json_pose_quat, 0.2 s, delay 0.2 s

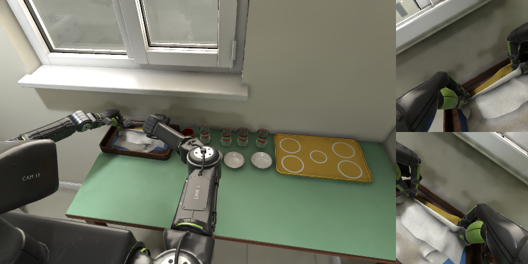R 675 57 53, 16 16 -97, 98 9 17, 0, tips 14 39 125, 23 50 126, 6 49 126, -10 43 56, -22 42 51. L 684 224 57, 22 -23 -95, -97 7 -24, 0, tips 14 -40 126, 26 -46 124, 6 -51 127, -10 -43 56, -22 -42 51. Base. Camera -38 -289 819, 68 15 -71, 17 -98 -5
{"right": {"position": [0.675, 0.057, 0.053], "rotation": [0.004, 0.666, 0.737, 0.113], "gripper": 0.000, "thumb": [0.014, 0.039, 0.125], "index": [0.023, 0.050, 0.126], "middle": [0.006, 0.049, 0.126], "ring": [-0.010, 0.043, 0.056], "little": [-0.022, 0.042, 0.051]}, "left": {"position": [0.684, 0.224, 0.057], "rotation": [0.005, -0.663, 0.731, -0.159], "gripper": 0.000, "thumb": [0.014, -0.040, 0.126], "index": [0.026, -0.046, 0.124], "middle": [0.006, -0.051, 0.127], "ring": [-0.010, -0.043, 0.056], "little": [-0.022, -0.042, 0.051]}, "base": [0.000, 0.000, 0.000]}

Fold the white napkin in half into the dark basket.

{"right": {"position": [0.676, 0.056, 0.053], "rotation": [0.003, 0.666, 0.737, 0.113], "thumb": [0.018, 0.070, 0.111], "index": [0.020, 0.037, 0.120], "middle": [0.004, 0.035, 0.117], "ring": [-0.010, 0.042, 0.056]}, "left": {"position": [0.685, 0.224, 0.057], "rotation": [0.006, -0.663, 0.731, -0.160], "thumb": [0.019, -0.073, 0.112], "index": [0.019, -0.035, 0.120], "middle": [0.005, -0.035, 0.118], "little": [-0.021, -0.042, 0.051]}}
